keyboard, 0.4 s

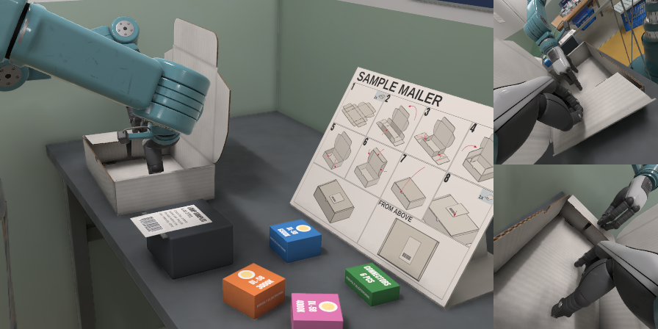R -190 517 1253, 0 100 3, -27 -2 96, 60, tips 16 -8 124, 16 91 128, 6 43 75. L -255 448 1411, -5 100 0, -52 -3 86, 0, tips 15 -47 120, 20 -55 123, 4 -57 122. Base. Camera 533, 0 36 93, 100 0 0

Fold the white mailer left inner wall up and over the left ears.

R> z12 thumb -1 -2 -1 index 0 11 -4 L> thumb -2 15 7 index 1 -8 4 middle 0 -3 2
